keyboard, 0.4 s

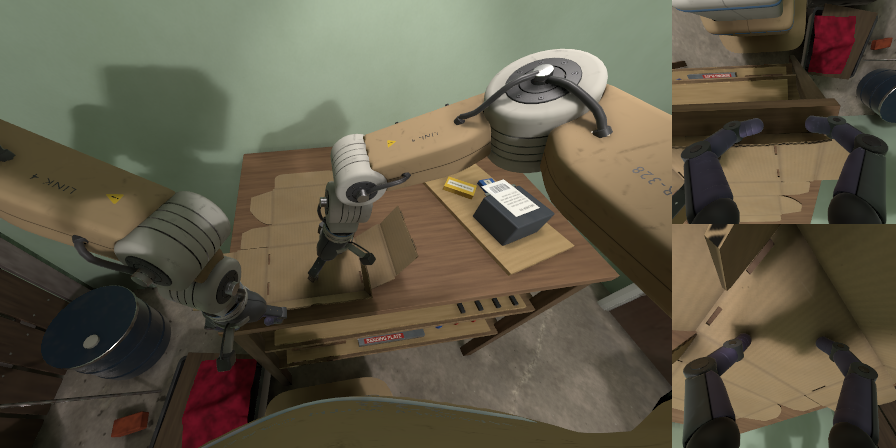R -19 523 312, -16 98 11, -60 0 -80, 76, tips 0 -47 146, 0 46 146. L -160 506 164, -1 100 10, -99 0 -14, 44, tips 0 31 130, 0 -30 130. Base. Head -9 50. Camera 541, 0 77 64, 100 0 0

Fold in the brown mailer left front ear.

R> d1 w1 x1 L> a7 r1 w39 i1 e11 j1
